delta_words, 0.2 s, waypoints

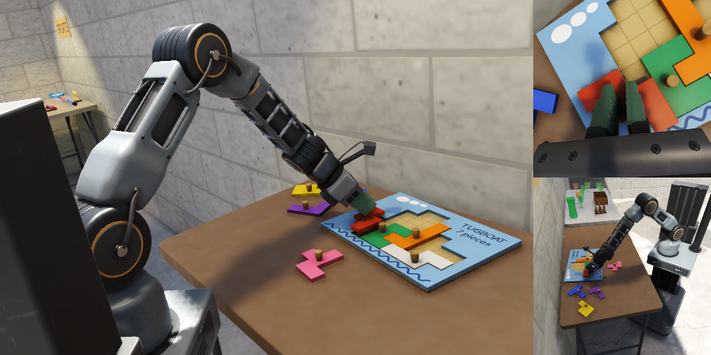R 150 445 943, 64 77 5, 9 0 -100, 13. Base. Camera 502, -6 34 94, 99 16 0

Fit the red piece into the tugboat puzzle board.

R right 0 tipaway 0 close 13 B500500500
